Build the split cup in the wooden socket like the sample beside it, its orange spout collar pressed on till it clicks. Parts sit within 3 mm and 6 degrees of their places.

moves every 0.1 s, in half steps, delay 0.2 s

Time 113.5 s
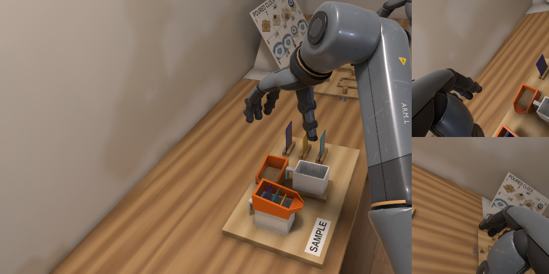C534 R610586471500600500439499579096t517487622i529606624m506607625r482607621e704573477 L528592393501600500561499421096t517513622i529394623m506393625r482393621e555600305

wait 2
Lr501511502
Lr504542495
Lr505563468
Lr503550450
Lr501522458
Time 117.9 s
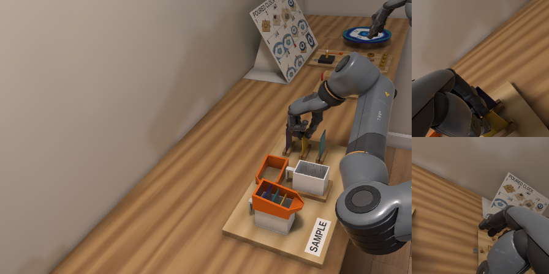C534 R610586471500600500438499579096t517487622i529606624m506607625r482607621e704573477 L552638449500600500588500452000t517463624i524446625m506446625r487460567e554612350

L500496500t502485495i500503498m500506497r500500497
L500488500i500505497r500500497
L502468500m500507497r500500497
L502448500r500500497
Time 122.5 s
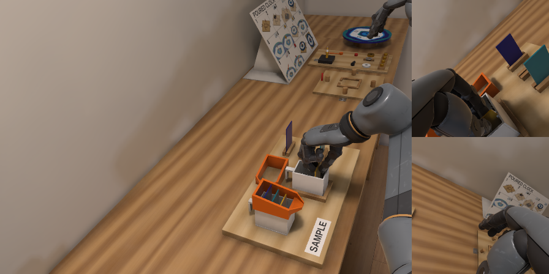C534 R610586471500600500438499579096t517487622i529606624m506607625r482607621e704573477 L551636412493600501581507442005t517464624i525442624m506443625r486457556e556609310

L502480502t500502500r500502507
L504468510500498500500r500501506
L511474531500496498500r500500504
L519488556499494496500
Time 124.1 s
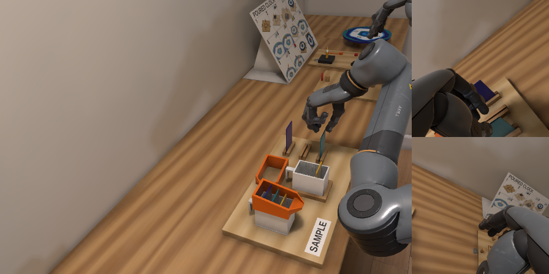C534 R610586471500600500438499579096t517487622i529606624m506607625r482607621e704573477 L562630444500600500587500452011t517467624i525439624m506439625r487460567e556614351

L500512500t500495500i500504500m500506500
L502524500e499502492
L502528500t500495500i500505500m500506500
L500522500t500495500i500505500m500506500
L500512500t500495500i500505500
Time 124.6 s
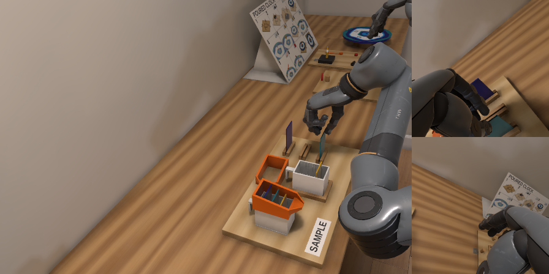C534 R610586471500600500438499579096t517487622i529606624m506607625r482607621e704573477 L562634444500600500587500452002t517463624i524443625m506445625r487460567e556615349

Lt500498499i500501500m500502499
Lt501493497i500501499m500503497r500500499
Lt501488495i500503498m500505496r500500497
L500498500t501486495i500505498m500507497
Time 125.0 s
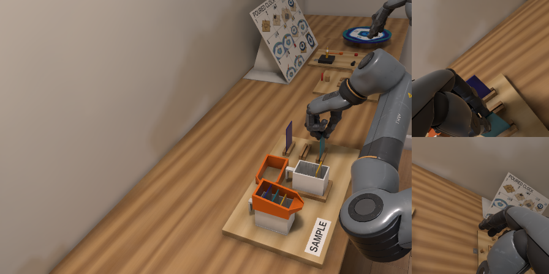C534 R610586471500600500438499579096t517487622i529606624m506607625r482607621e704573477 L562635444500600500587500451000t517462624i524446625m506446625r487460567e556615349

L500488500t501488496m500507497r500500497
L500470500t502488496r500500497
L500452500r500500497
L502432500r500500497
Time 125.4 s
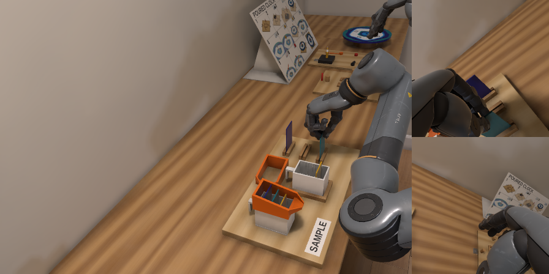C534 R610586471500600500438499579096t517487622i529606624m506607625r482607621e704573477 L562634444500600500587500451000t517460623i524446624m506446625r487460563e556614350

L499418496e483456519
L493424483500502502500i500506498r500499497e469436495
L482438464e464430463
L470466440502504502500e465434420
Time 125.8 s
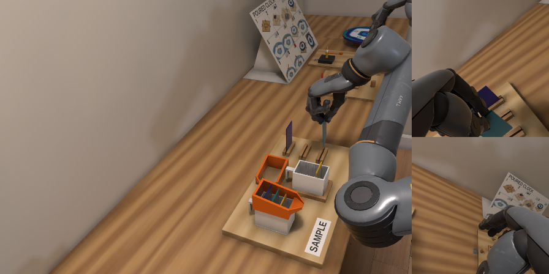C534 R610586471500600500438499579096t517487622i529606624m506607625r482607621e704573477 L561617442499600500587501451000t517460623i524445625m506447625r487459559e552605352

L462488423503506504500r500499499e477454394
L460502415501506504500e492474386
L461504417501506504500e504480386
L467506430501504504500
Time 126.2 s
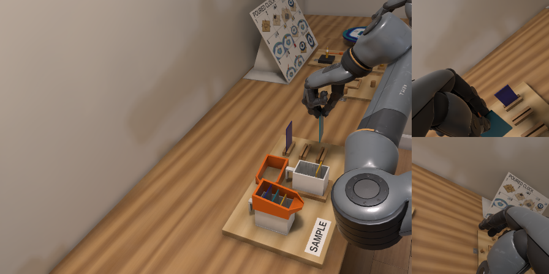C534 R610586471500600500438499579096t517487622i529606624m506607625r482607621e704573477 L555613429497600502586503449000t517460623i524445625m506447625r487458557e547595331

L475510445501504504500e517492425
L485520468e515506453
L494526489
L500518500
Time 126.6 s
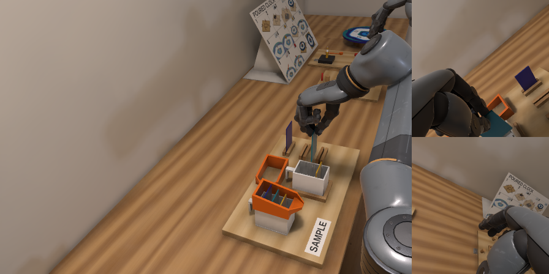C534 R610586471500600500438499579096t517487622i529606624m506607625r482607621e704573477 L548615415495600503584506446000t517460623i524445625m506447625r487458557e550594314

hold
hold
hold
L504504497502504502500
